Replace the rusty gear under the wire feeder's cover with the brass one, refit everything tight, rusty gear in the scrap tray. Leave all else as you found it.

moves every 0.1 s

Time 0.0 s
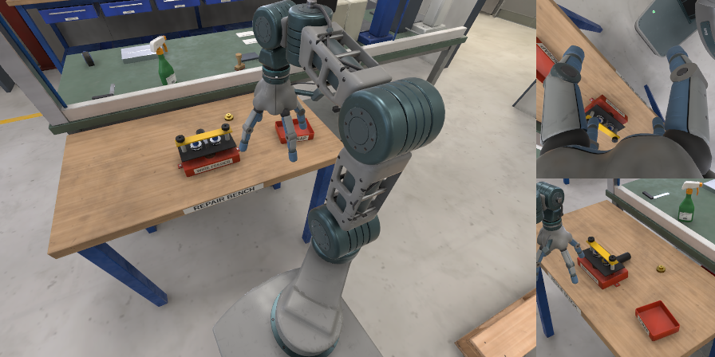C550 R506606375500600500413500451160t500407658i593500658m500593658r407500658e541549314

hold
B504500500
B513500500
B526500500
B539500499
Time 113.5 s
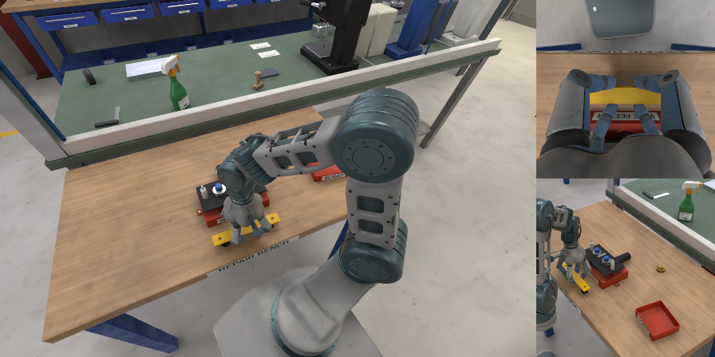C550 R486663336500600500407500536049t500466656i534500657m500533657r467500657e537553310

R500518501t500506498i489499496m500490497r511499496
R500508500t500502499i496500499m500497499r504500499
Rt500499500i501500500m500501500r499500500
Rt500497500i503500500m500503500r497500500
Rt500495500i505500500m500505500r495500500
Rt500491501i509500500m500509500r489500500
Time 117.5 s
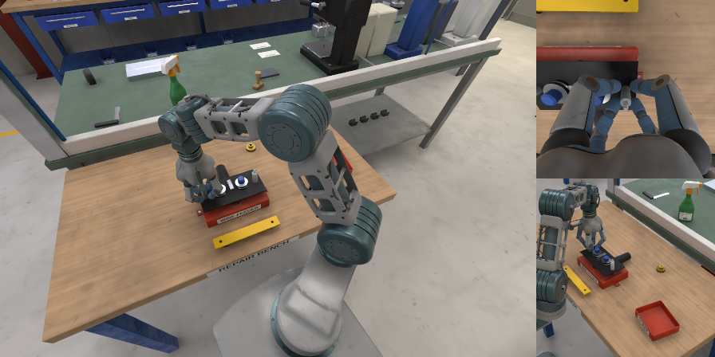C550 R452649359500600500407500536028t500477658i523500658m500524658r476500658e513560327

Rt500505500i495500500m500495500r505500500
Rt500505500i495500500m500495500r505500500
Rt500505500i495500500m500495500r505500500
Rt500505500i495500500m500495500r505500500
Rt500501500i499500500m500495500r506500500
Rt500503498i495500497m500495497r505500497
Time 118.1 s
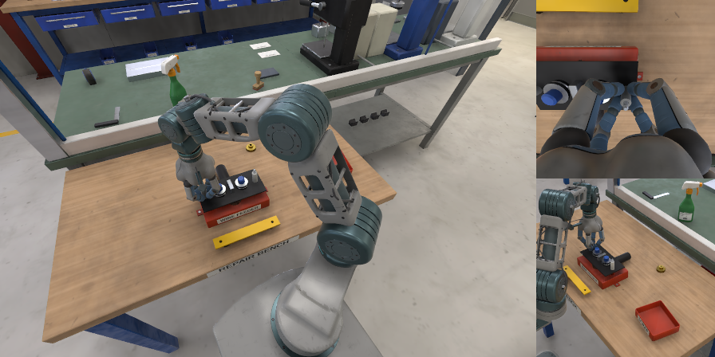C550 R452649359500600500407500536014t500484658i517500658m500517658r484500658e513560327

Rt500507496i489500494m500490494r510500494
Rt500510495i485500492m500487492r513500492
Rt500507496i489500494m500489494r510500494
Rr510500495
Ri488500495
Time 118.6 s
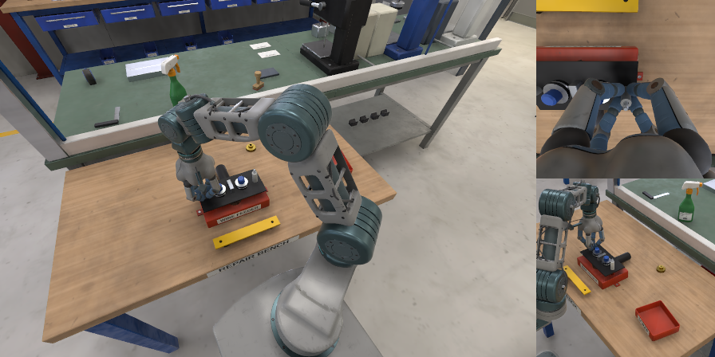C550 R452649359500600500407500536012t500485657i516500657m500516657r485500657e513560327

Rt500507497
Ri488500494m500489494r511500494
R500498500m500488494
R500488500t500508496i487500493r512500494
R500476500
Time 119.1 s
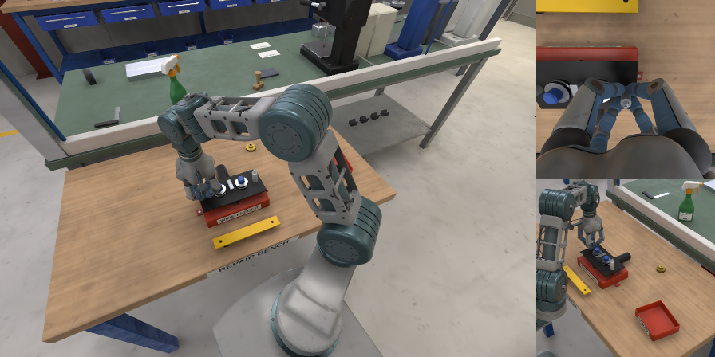C550 R452647359500600500407500536012t500485657i516500657m500516657r485500657e513560327

R500463500
R499455499i486500493m500487493
R495460497t500509496i485500492m500486493r514500493
R489472495
R478486491
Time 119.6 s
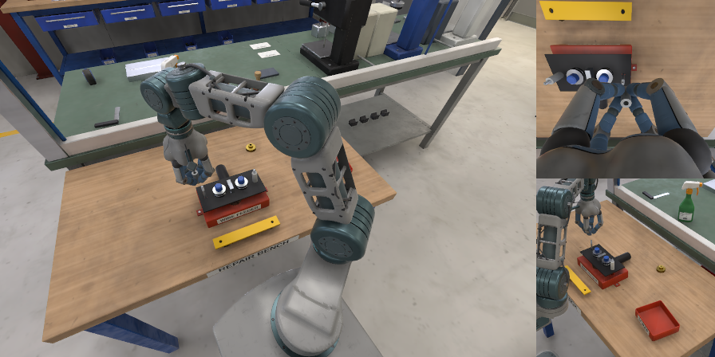C550 R450628358500600500407500536012t500485657i515500657m500516657r485500657e515556326

R470496487m500485492
R470503487
R475507489
R481515491e484509502
R485524493e487510501
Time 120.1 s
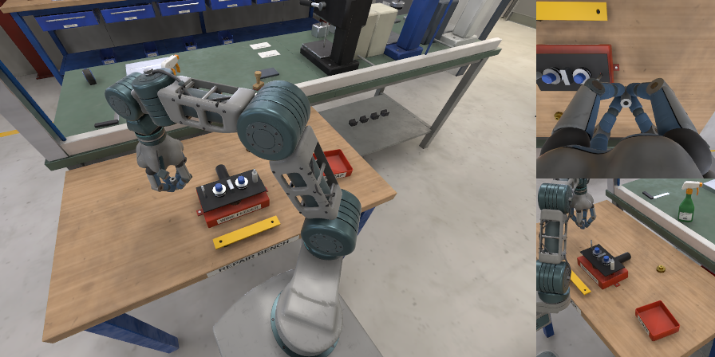C550 R437629352500600500407500536012t500485657i515500657m500516657r485500657e504559327

R489533494e489510500
R491539495
R493546497
R495550498
R498549499
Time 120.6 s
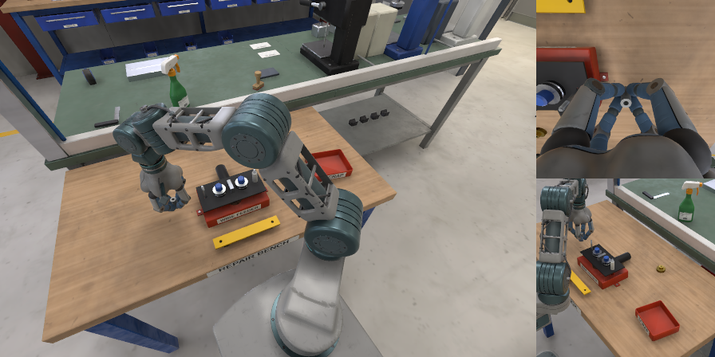C550 R432649350501600500407500536012t500485657i515500657m500516657r485500657e497565328

R500543500
R500531500
R500519500t500507497i488500494m500489495r511500495
R500509500t500502499i496500498m500496498r504500498
Rt500499500i501500500m500501500r499500500
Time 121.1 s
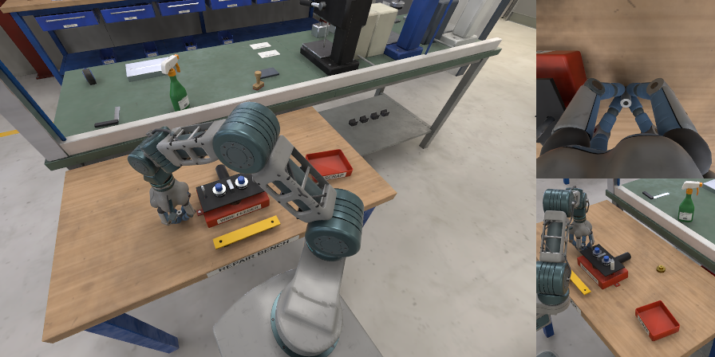C550 R432667350500600500407500536012t500485657i516500657m500516657r485500657e493570329

Rt500497500i503500500m500503500r497500500
Rt500495500i505500500m500505500r495500500
Rt500492500i508500500m500508500r492500500
Rm500506500
Rt500496500i504500500r496500500
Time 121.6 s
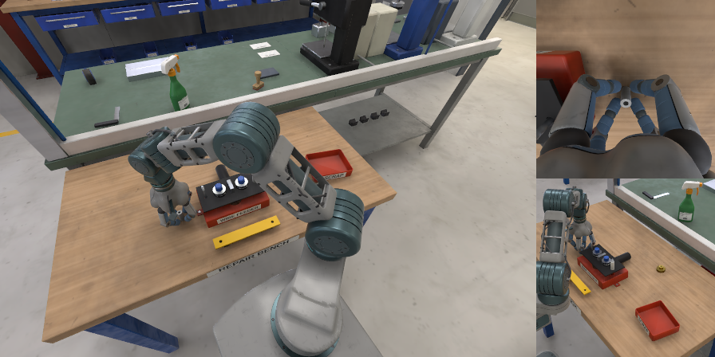C550 R432667350500600500407500536029t500476657i524500658m500524657r476500657e493570329

hold
hold
R500488500
R500475500e508494497
R501460500e512490496
R502451500t500497500i503500500m500503500r497500500e513487496
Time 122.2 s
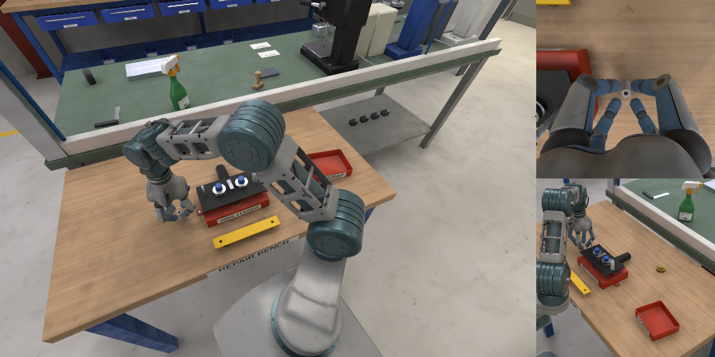C550 R432657350500600500407500536030t500475657i524500658m500524657r476500657e496567328

R503450501
R506456503t500498500
R509466505
R514478506
R524490511
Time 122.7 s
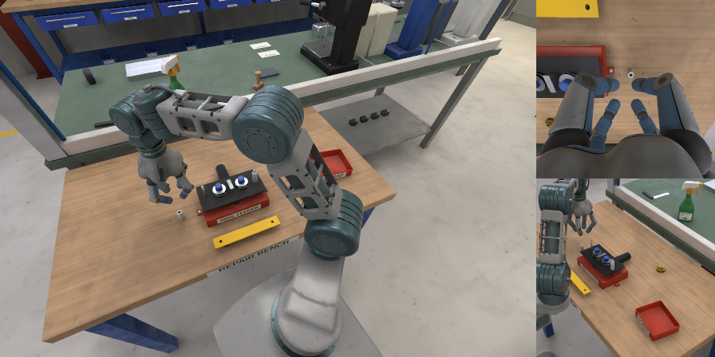C550 R435637351500600500407499535035t500473657i527500658m500527657r473500657e503561327

R534497515
R542500519
R546501520
R542505519
R534509515
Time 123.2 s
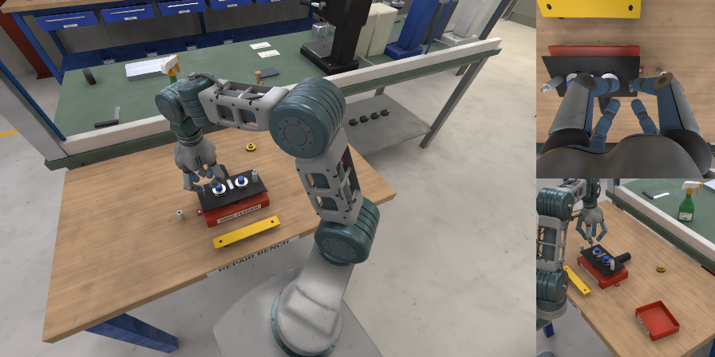C550 R457637361500600500407500536035t500473657i527500658m500527657r473500657e518557326

R521514510
R511518505
R504519502
R501515500
R500509500
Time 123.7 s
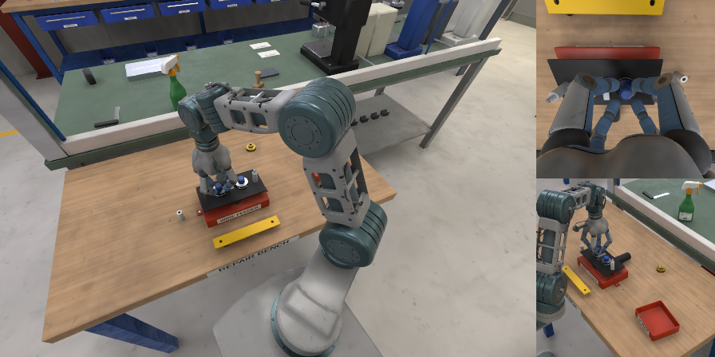C550 R463645364500600500407500536035t500473657i527500658m500527657r473500657e521557326

hold
hold
Rt500505500i494500500m500495500r505500500
hold
Rt500505500m500495500r505500500
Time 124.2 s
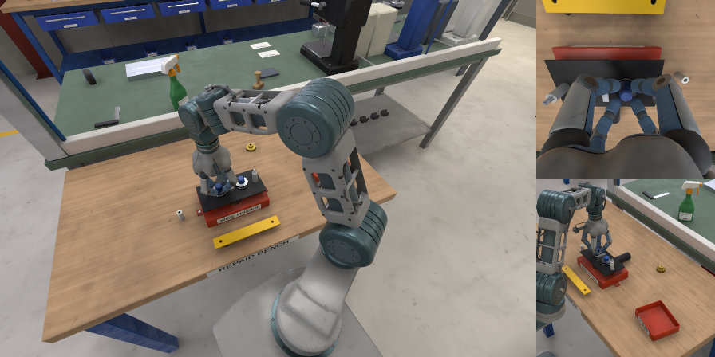C550 R463646364500600500407500536029t500476657i524500658m500524657r476500657e520557327

Rt500505500i494500500m500495500r505500500
Rt500505500i494500500m500495500r505500500
Rt500505500i494500500m500495500r505500500
Rt500501500i499500499m500495500r505500500
Rt500506497i490500495m500491496r509500496
Rt500518490i472500483m500474484r526500484
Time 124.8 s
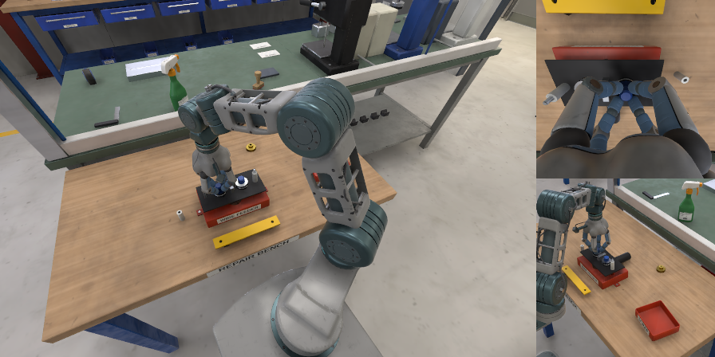C550 R463646364500600500407500536018t500482657i519500658m500518658r482500658e520557327

Rt500523486i464500476m500467477r533500477
Ri466500477r531500478
R500498500m500469479
R500497500t500521488
Rt500522487i465500476m500467477r532500477
Rt500525484i461500471m500463472r536500473
Rt500528482i458500467m500460468r540500469
Rt500529480i456500464m500459466r541500466
R500498500
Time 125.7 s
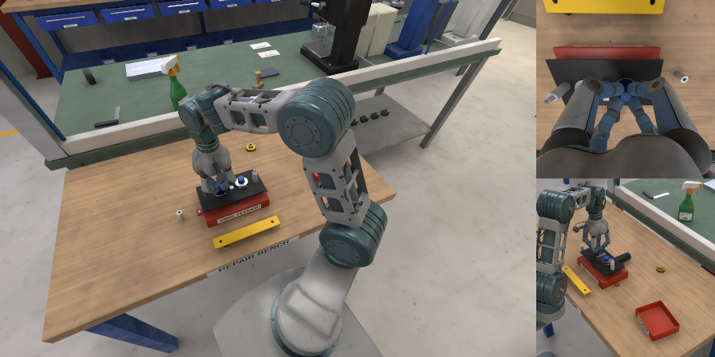C550 R463645364500600500407500536015t500483656i517500657m500517657r484500657e520557327

R500495500t500524485i462500472m500464473r535500474
R500489500t500520488i467500477m500469478r530500479
R500484500
R498481503
R491484511e494505507
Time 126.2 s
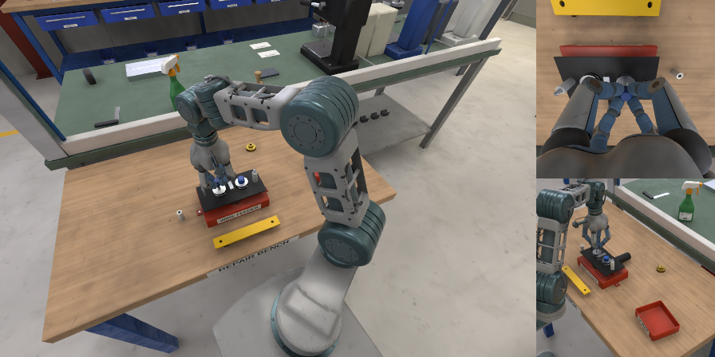C550 R463639364500600500407500536015t500483656i517500657m500517657r483500657e521556326

R483489520
R475495531t500523486i463500473m501465474r534500475
R468498538t500520489i467500478m501469479r531500479
R467501539t500521487i465500475m501467476r532500477
R471502536t500524485i461500471m501463472r536500473
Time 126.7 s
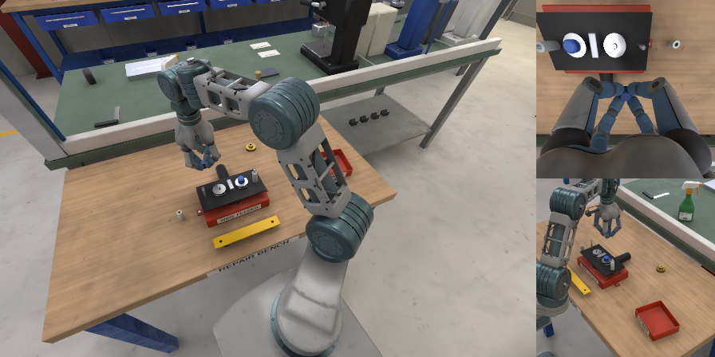C550 R449635380500600500407500536015t500483656i517500657m500517657r483500657e507563338

R478505527t500527483i458500467m501460468r539500469
R485510518t500528481i456500464m501458465r541500466
R490519512m501458465
R493528509t500524486i462500472m501464473r535500474e492514508
R495540507t500520489i467500478m501469478r530500479e493517508
